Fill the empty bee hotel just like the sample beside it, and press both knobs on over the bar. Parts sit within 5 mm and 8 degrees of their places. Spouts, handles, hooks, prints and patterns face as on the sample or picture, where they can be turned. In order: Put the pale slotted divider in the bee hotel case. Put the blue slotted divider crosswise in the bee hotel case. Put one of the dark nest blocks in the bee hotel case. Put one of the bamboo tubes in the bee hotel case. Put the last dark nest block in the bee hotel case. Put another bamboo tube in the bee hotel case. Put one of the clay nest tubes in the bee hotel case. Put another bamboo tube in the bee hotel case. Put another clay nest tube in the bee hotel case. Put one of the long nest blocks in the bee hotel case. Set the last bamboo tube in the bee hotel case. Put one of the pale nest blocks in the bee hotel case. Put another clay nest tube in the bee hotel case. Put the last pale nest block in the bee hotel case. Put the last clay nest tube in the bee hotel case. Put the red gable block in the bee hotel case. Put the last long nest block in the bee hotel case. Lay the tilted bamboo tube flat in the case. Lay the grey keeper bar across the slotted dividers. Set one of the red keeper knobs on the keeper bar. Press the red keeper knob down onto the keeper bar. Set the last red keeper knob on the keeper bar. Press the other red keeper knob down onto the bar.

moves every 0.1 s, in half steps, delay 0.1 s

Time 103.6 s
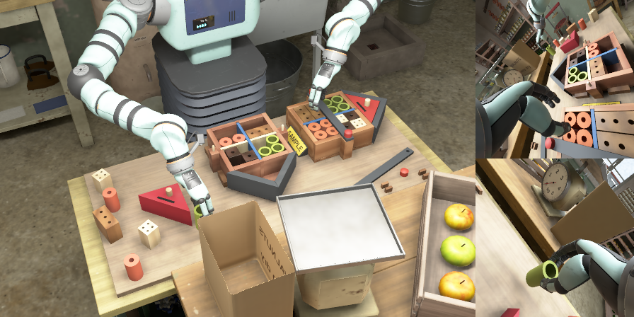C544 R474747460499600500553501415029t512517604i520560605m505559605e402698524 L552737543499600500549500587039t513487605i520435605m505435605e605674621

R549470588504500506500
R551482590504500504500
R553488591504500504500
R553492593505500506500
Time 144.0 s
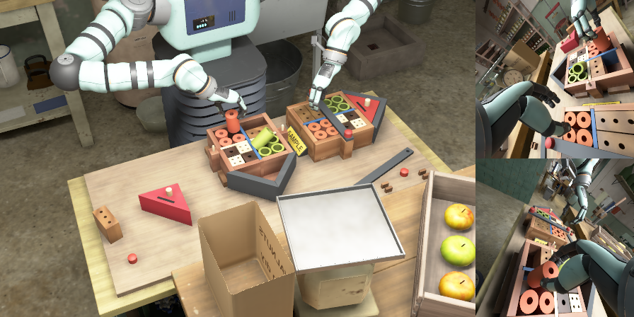C544 R491743541507599516599495489029t513518604i520560605m505559605e392694528 L552737543499600500549500587039t513487605i520435605m505435605e605674621

hold
hold
R498500502504500500500
R498504504506500500500t499510498
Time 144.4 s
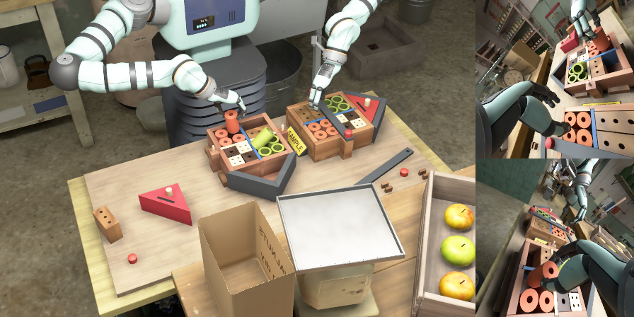C544 R491743540507598517599495489029t513518604i520560605m505559605e392694528 L552737543499600500549500587039t513487605i520435605m505435605e605674621

R498506502504500498500
R498506502
R496502502
R494502502500500502500
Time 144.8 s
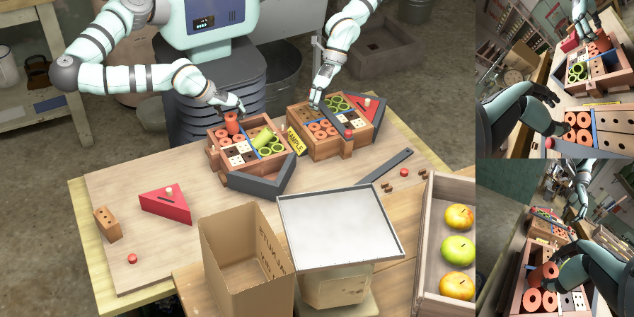C544 R491745540507598519599495489029t512518604i520560605m505559605e391695528 L552737543499600500549500587039t513487605i520435605m505435605e605674621

R498510504494500504500
R501520510485500507500
R505530516479500508500
R507536519479500508500t500508499i500496500m500496499
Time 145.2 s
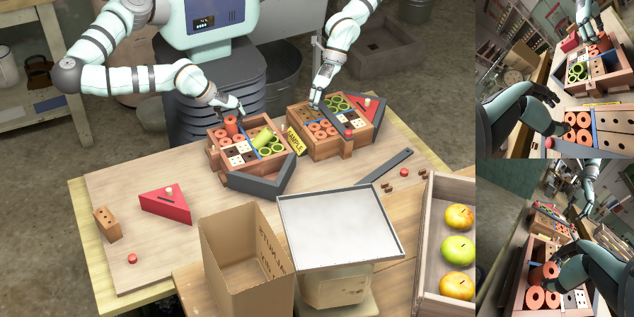C544 R491750542503599510599498489029t512518604i520560605m505559605e394698527 L552737543499600500549500587039t513487605i520435605m505435605e605674621

R503534512486500505500t500503500i500499500m500499500
R500526506t500499500i500501500m500501500
R500514504t500499500i500502500m500501500
Rt500498500i500502500m500502500
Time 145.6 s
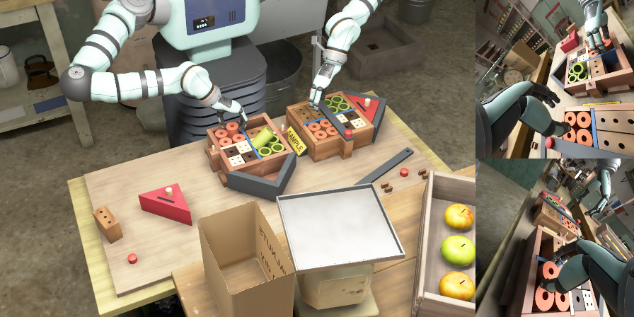C544 R491756543501600503599500489031t512517605i520561605m505560605e396702527 L552737543499600500549500587039t513487605i520435605m505435605e605674621

R498498502t500498500i500503500m500503500
Rt501497500i500503500m500504500
hold
hold
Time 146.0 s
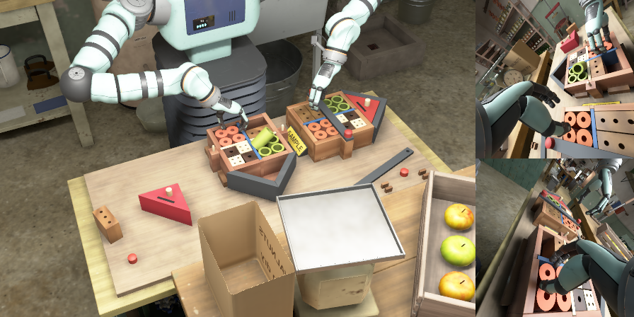C544 R491757543501600503599500489037t512514605i520564605m505564605e396703527 L552737543499600500549500587039t513487605i520435605m505435605e605674621

R498482500t500504500i500497500m500496500
R493468491500498500500t500506500i500495500m500495500
R473464466500488502500t500506500i500495500m500495500
R455468440498476500500t500502500i500498500m500498500
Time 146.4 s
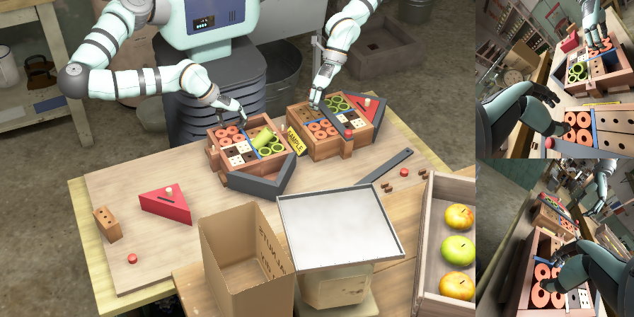C544 R490753541500600504600500491030t512518605i520561605m505561605e396700527 L552737543499600500549500587039t513487605i520435605m505435605e605674621

R446476423498472498500t500504499i500498500m500497499
R440484417498470500500t500502500i500498500m500498500
R441488415498468500500t500503500m500498500
R441492415498468500500t501506499i500497499m500497499
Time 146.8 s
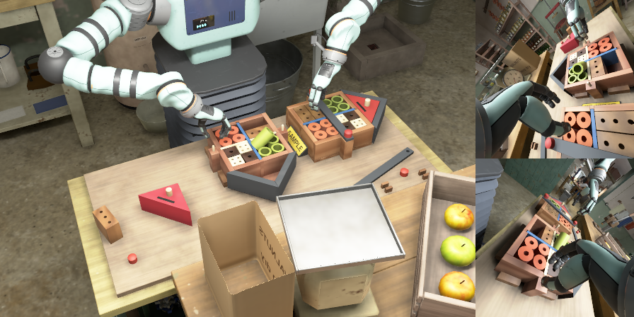C544 R478748524500600502599500513024t513521604i520558605m505558605e386691531 L552737543499600500549500587039t513487605i520435605m505435605e605674621

R441496417498468500500t500500501i500499500m500499500
R440498419498468500500t500499500
R441500417498468500500
R441502417498468500500m500501500
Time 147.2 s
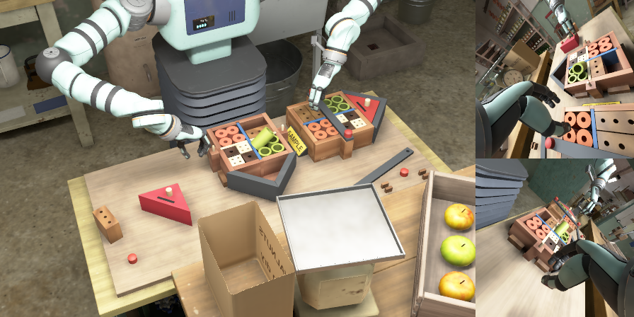C544 R463748502501600502592499538022t513522604i520557605m505557605e384693532 L552737543499600500549500587039t513487605i520435605m505435605e605674621

R442504419498468502500t500499500
R448506426498470502500
R462508447498478502500
R478510470496486502500
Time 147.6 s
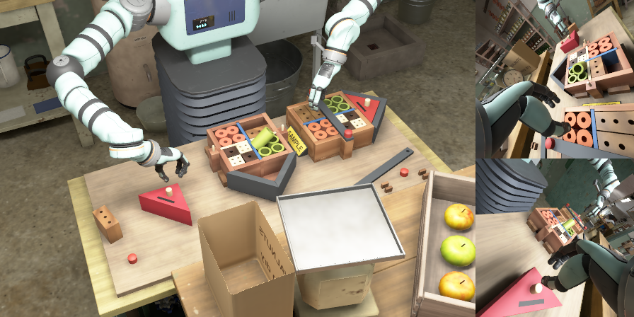C544 R452750486501600501582498557023t513522604i520557605m505557605e392696528 L552737543499600500549500587039t513487605i520435605m505435605e605674621

R491508487
hold
R500498504500500502500
R500498504
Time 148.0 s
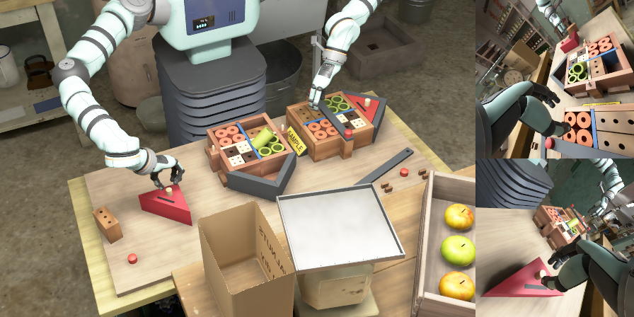C544 R451751484500600500581499559023t513522604i520557605m505557605e393697528 L552737543499600500549500587039t513487605i520435605m505435605e605673621

hold
hold
R500504504
R500514504
R500520504
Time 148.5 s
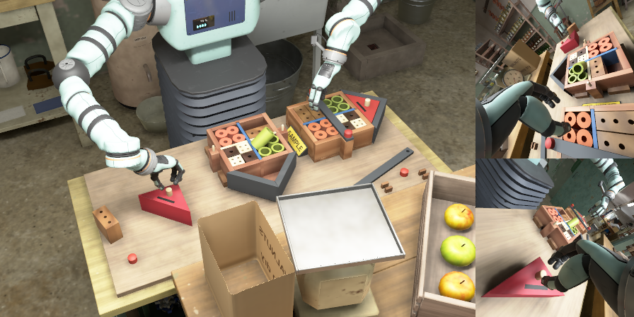C544 R451752484500600500581500559023t513522604i520557605m505557605e393698528 L552737543499600500549500587039t513487605i520435605m505435605e605673621

R500524504t500503500i500497500m500498500
R500522502t500505500i500495500m500495500
R500516502i500495500
R500508502t500504500i500495500m500495500
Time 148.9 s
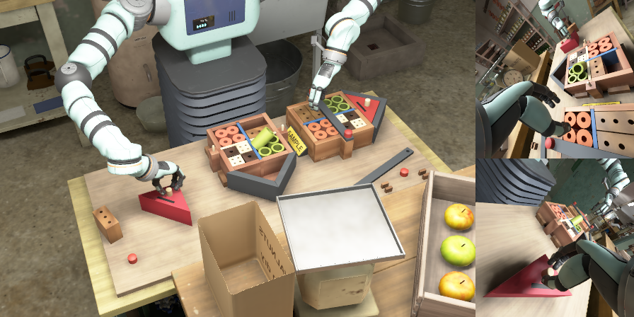C544 R451758485500600501581500559017t513525604i520553605m505554605e394701528 L552737543499600500549500587039t513487605i520435605m505435605e605674621

Rt500499500i500495500m500495500
Ri500495500m500495500
R500496504i500494500m500495500
Rt500504499i499499499m500499499
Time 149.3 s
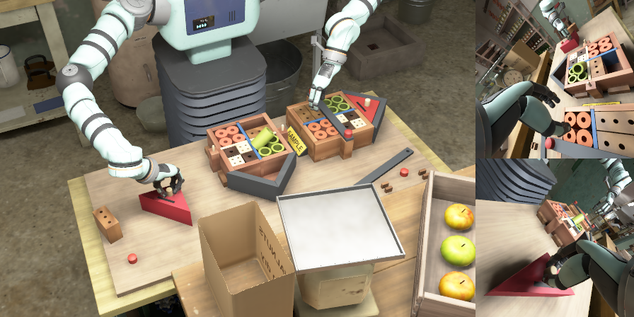C544 R451759485500600500581500559012t513524605i520548606m505549606e394701528 L552737543499600500549500587039t513487605i520435605m505435605e605673621

Rt501509498i499498498m500499498
Rt501513497i499497498m500497498
Rm500496498
Ri499495498
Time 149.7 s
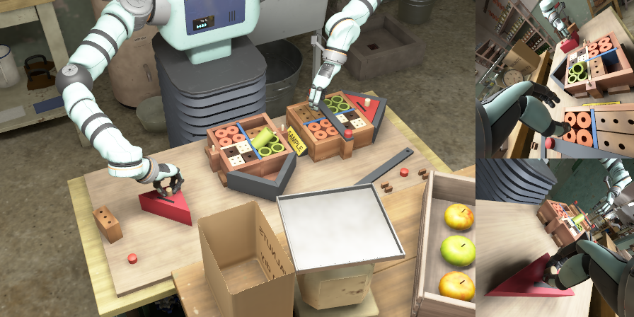C544 R450759485500600500581500559009t513527604i520548605m505549605e394701528 L552737543499600500549500587039t513487605i520435605m505435605e605674621

Ri499494498m500495498
R502494502
R500478502
R502460504500502500500
R509438507500510500500e492464499
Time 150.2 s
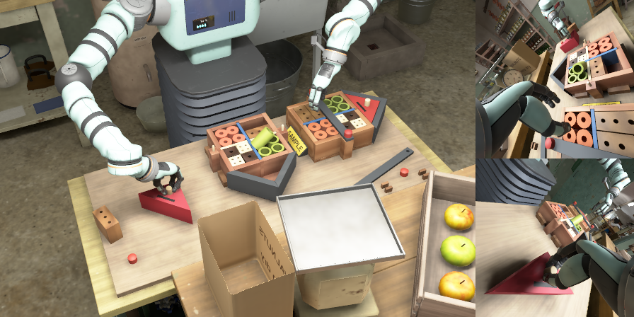C544 R451756485500600500581500559009t513527604i521548605m506549605e394701528 L552737543499600500549500587039t513487605i520435605m505435605e605674621

R521422508500522500500
R529432510500530500500
R533452513500534500500
R535466511500536500500
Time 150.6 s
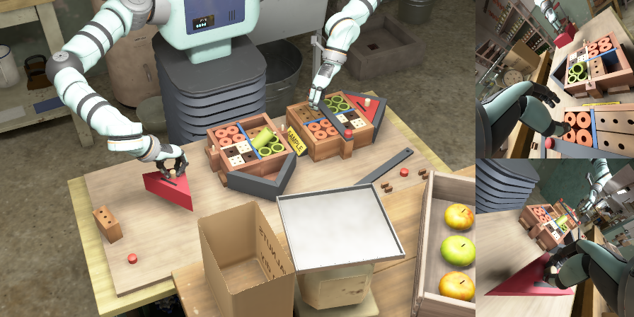C544 R456743486500600500590500544009t513527604i521548605m506549605e390693529 L552737543499600500549500587039t513487605i520435605m505435605e605673621

R535474511502538500500
R533478511502538500500
R535480511500538500500
R535484511500538500500
